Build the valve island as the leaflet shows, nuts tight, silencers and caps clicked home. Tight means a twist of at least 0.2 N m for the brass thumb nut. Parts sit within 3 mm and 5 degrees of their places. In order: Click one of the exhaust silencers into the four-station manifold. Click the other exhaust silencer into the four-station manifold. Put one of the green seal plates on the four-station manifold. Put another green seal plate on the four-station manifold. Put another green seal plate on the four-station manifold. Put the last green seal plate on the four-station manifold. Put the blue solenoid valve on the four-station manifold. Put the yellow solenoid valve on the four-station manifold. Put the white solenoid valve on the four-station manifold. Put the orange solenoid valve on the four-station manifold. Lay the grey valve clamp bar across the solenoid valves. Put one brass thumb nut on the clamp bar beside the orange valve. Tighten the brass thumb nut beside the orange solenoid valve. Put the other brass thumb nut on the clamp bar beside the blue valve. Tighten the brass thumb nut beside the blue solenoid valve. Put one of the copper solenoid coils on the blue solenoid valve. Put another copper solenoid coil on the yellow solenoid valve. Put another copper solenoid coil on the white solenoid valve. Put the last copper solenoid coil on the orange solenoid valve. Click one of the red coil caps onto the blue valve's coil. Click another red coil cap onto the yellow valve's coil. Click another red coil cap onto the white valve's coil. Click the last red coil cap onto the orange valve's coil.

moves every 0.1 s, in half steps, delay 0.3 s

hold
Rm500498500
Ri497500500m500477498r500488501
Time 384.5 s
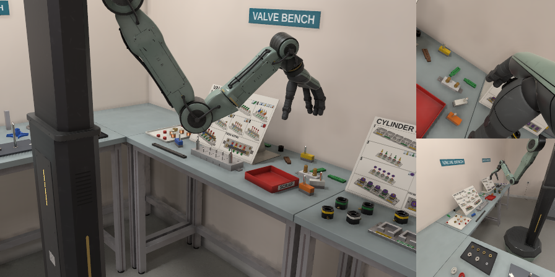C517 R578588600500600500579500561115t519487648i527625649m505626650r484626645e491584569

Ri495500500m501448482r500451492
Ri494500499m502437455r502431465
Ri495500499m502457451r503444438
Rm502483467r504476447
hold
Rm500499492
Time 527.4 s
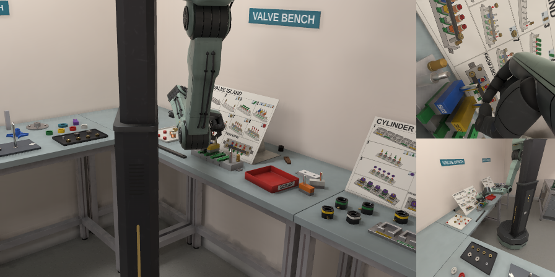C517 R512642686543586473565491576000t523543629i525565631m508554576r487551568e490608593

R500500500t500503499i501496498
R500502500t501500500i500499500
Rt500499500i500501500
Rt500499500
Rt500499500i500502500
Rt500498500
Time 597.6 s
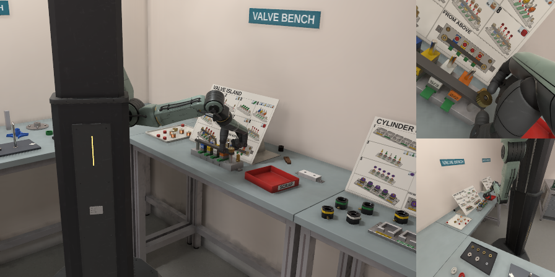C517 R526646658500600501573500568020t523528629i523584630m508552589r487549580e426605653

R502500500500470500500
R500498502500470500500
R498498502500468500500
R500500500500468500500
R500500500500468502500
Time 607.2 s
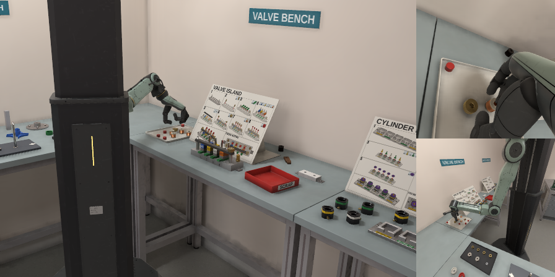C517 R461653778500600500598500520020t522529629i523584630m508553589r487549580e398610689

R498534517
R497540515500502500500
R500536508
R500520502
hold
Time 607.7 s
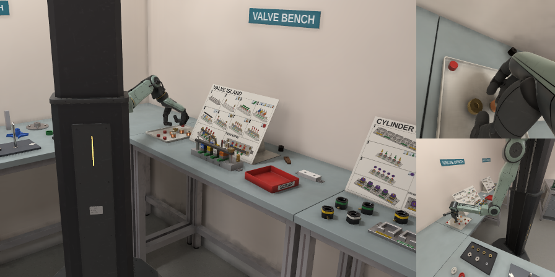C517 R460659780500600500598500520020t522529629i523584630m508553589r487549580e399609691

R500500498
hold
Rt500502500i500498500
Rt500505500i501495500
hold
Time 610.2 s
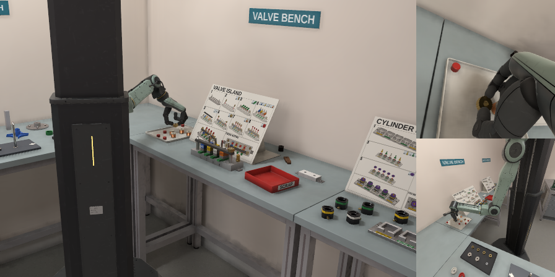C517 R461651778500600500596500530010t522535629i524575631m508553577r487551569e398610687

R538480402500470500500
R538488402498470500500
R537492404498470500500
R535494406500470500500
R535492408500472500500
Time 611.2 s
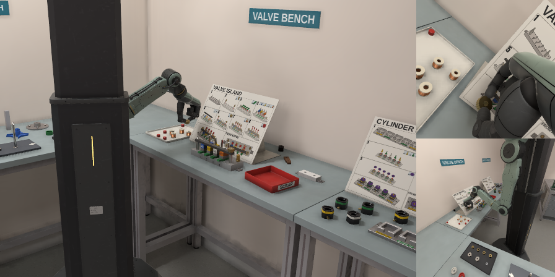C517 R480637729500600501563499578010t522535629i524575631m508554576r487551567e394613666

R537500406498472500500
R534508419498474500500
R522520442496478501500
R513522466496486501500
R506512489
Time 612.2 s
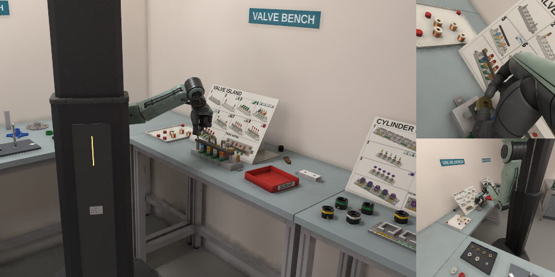C517 R492640697500600501531499595010t522535629i524575631m508554576r487551567e406612663

R501498504481500506500
R503498503483500506500
hold
hold
R498498500500500500500
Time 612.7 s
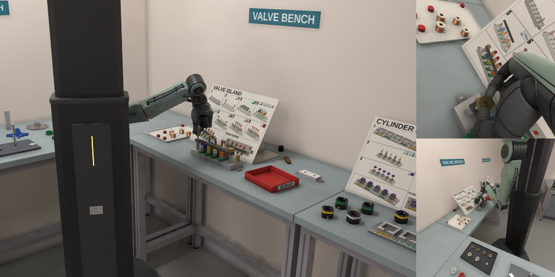C517 R492640697497599489531512594010t522535629i524575631m508554576r487551567e410611665

hold
R500500500
R500502500498500500500
R498502500
R498502500498500500500
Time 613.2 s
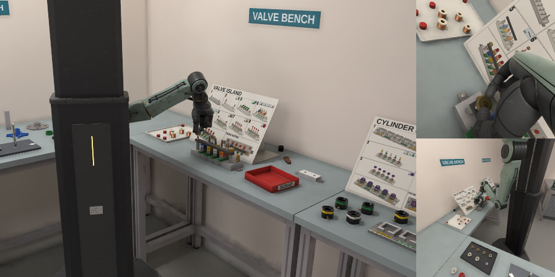C517 R492640697495599486531514594010t522535629i524575631m508554576r487551567e411611665

R500504500
R500508500
R500510500
R500510500
R500508500
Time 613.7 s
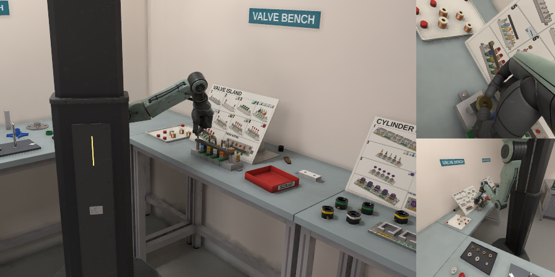C517 R492641697495599485531516594010t522535629i524575631m508554576r487551567e411611666

R500508500
hold
hold
R498500500
hold
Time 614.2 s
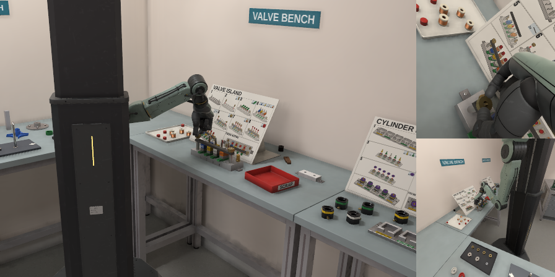C517 R492643697495599485531516594010t522535629i524575631m508554576r487551567e410611665

hold
R500500500500514500500
R500500498500528500500
R500500498500534500500
R500500498500534500500
R500500498500534498500
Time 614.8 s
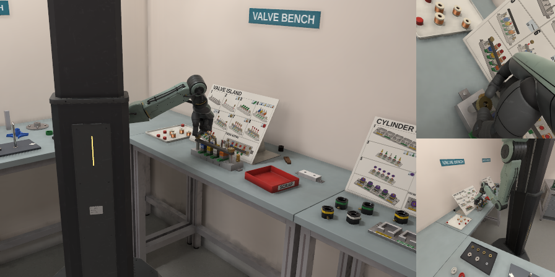C517 R492643697493599486541516590010t522535629i524575631m508554576r487551567e408612665

R500500498500534498500
R498500498500534500500
R498500498500532500500
R500500498500520500500
Ri502492496
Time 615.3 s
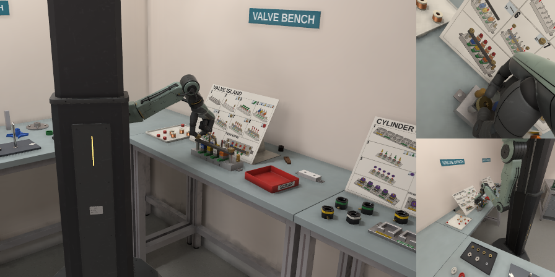C517 R492643697489599489568516572010t522535629i524575631m508554576r487551567e402613665

hold
R498500500
R498500500t501504499i501494497
Rt500501499i500498499
Rt500499500i499500500
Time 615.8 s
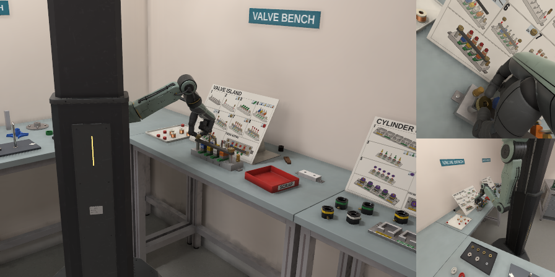C517 R492643697488599490574516566010t522535629i524575631m508554576r487551567e400613665

Ri500501500
Rt500498500i500501500
Ri500501500
Rt500497500i500503500
Rt500494501i499509500m500499504r500499504
Rt500495500i499508499m500500507r500499506
Rt500498500i499504499m500500507r500499507
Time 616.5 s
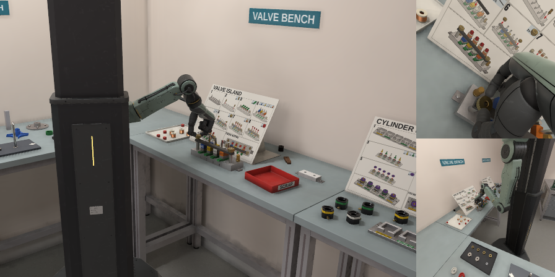C517 R491644697488599490574516566014t522533629i524578631m508554576r487551567e400613665

Rm500500507r500499507
Ri500499500m500499506r500499506
Rm500499505r500499504
hold
hold
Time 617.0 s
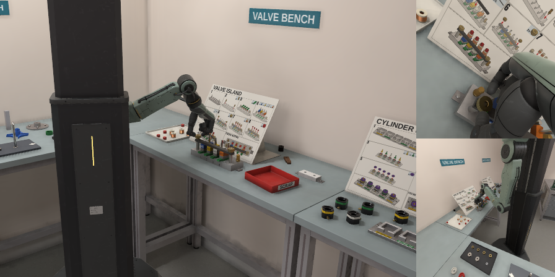C517 R492644697488599490574516566021t522528629i522585630m508553587r487549577e400613665

R498500498505500493500
R502500498512500487500
R520506498515500484500
R536510505513500485500
R509508525508500490500
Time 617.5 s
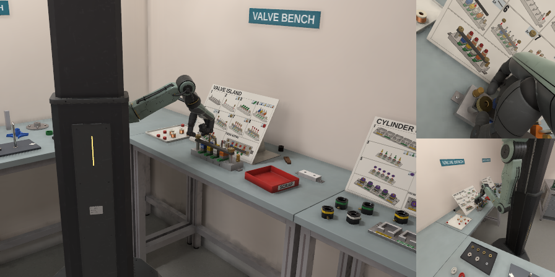C517 R492644697493600493574510566021t522528629i523584630m508552589r487549579e397613664

R474504542
R449506519t504505498
R447502481t505506497
R483500450t501502499
R530498449
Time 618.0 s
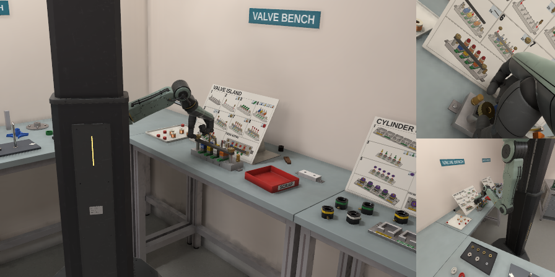C517 R490645700501600500574499567022t522527629i523584630m508552589r487549579e389614663

R560500483t499499500
R556502525i500492498
R515500552i500498499
R468498552
R441498519t505502500
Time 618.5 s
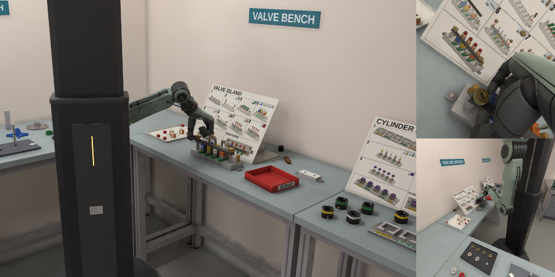C517 R496645695500600500574500567020t522529628i523584630m508552589r487549579e395613663

R441500484t509504499i500501501
R484502454t503502499
R530502450
R561502479t499500500i499497499
R558502522t499499500i499493498
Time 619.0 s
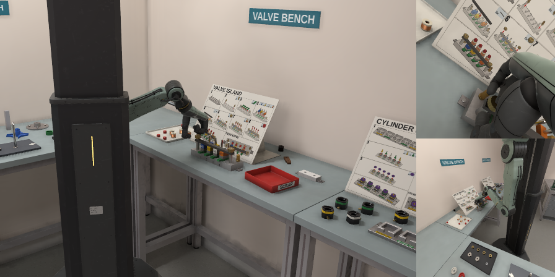C517 R486645697501600501574499567022t523529629i523587631m508552589r487549579e386614662

R515498552i500498499
R467498554
R441498519t505503499
R443500482t509505498
R485502452t503502499
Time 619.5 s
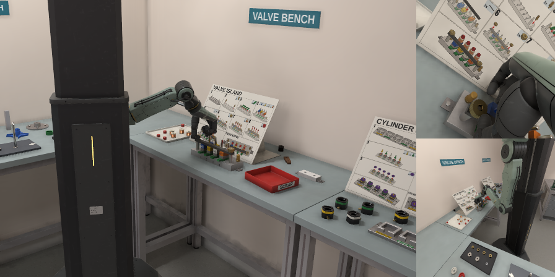C517 R494645699500600500574500567024t514525630i523584630m508552589r487549579e393613663

R530502450t501500500
R559502481t499499501
R556502525t499499500i500493499
R515498552i500498500
R468498552
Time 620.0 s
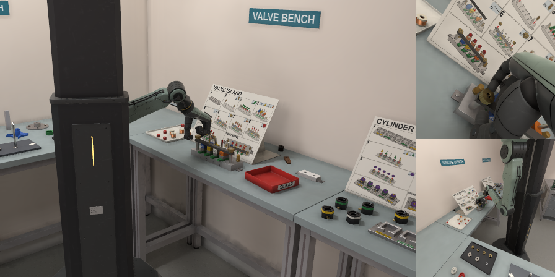C517 R493645694501600500574499567021t523529629i522585630m508552589r487549579e392614663

R441498519t505503499i500501500
R443500482t509505498
R485502452
R530502450t500501500
R559502481t499500500
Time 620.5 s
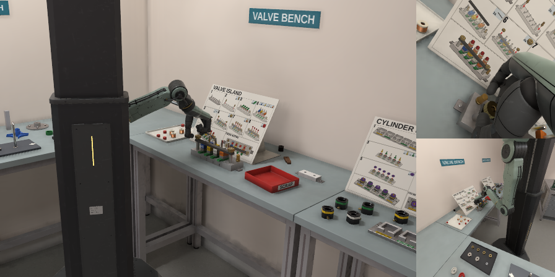C517 R487645698501600500574499567021t522528629i523584630m508552589r487549579e386614662

R556502523i500493499
R515498552i500498500
R468498552
R441500521t506503499
R443502482t509505498
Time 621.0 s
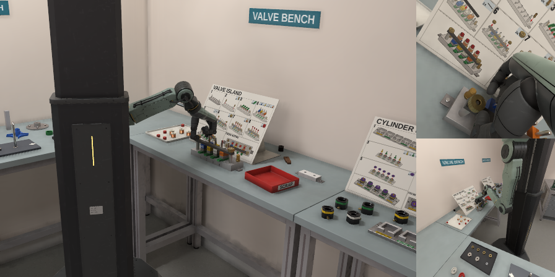C517 R496645697500600499575500567023t516526629i523583630m508552589r487549579e395613664

R485502452t503502499
R530500450t501500500
R561502479t499499500
R558502522i500493498
R515498552i500498499
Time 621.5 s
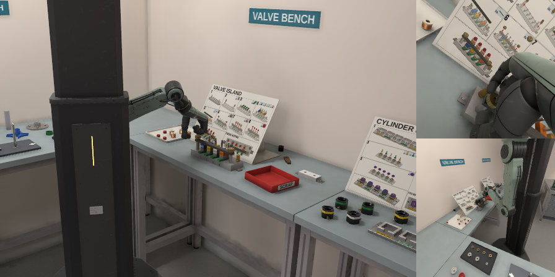C517 R489645694501600500574499567023t523529628i523590632m508552589r487549579e388614663

R469498554
R441500519t506503499i500501500
R441502482t510505498
R484502454t504502499
R530502450t501500500
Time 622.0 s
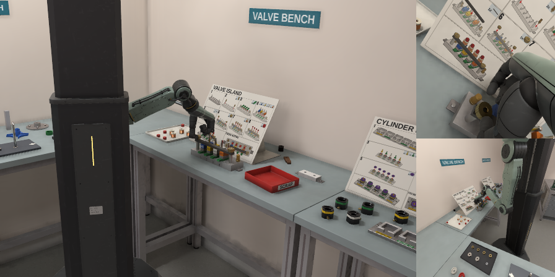C517 R490645700501600500574499567022t520527629i523583630m508552589r487549579e390614663

R561502481t499499500
R558502524i500493499
R515498552
R468498552i500499500
R441500519t507503499i500501500
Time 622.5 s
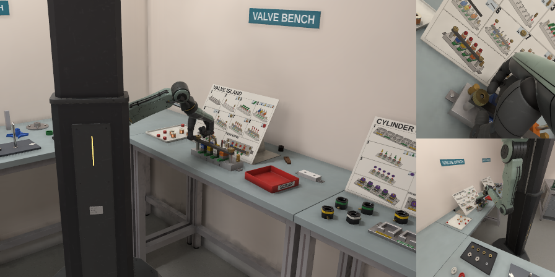C517 R496645696500600500574500567021t522528628i523584630m508552589r487549579e395613663

R443502482t510506498
R485502452t503503499
R530500450t500501500
R559500481498502502500t499499500i499496499
R556502525i500493498
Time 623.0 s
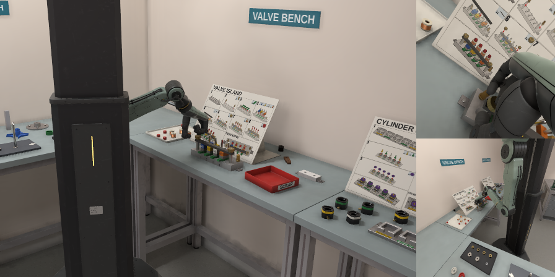C517 R487645696501600501574499567022t524529628i523588631m508552589r487549579e386614662

R515498552t499499500
R468498552i500500501
R441500521t506504499i500501501
R443502482t509505498
R485504452t503502499
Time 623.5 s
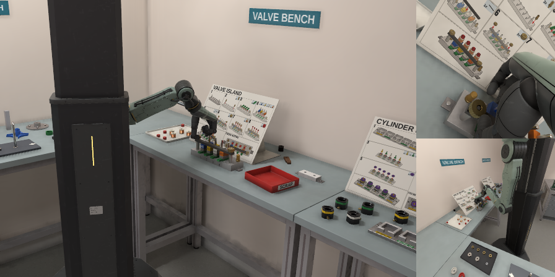C517 R493645699499600500575501567024t515525630i523583630m508552589r487549579e394613663

R532502448t500500499
R561500479t499499500
R556500525i500493498
R516498554
R469500554i500499500
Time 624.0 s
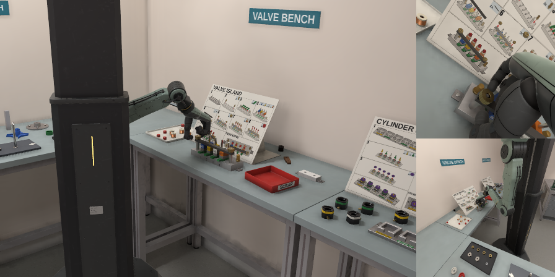C517 R493645693500600500575500567021t523529628i523586631m508552589r487549579e392614663

R441500519t506504499
R439502485t509506498i500501500
R464502475t502502499
R487500488
R499500496t499499500
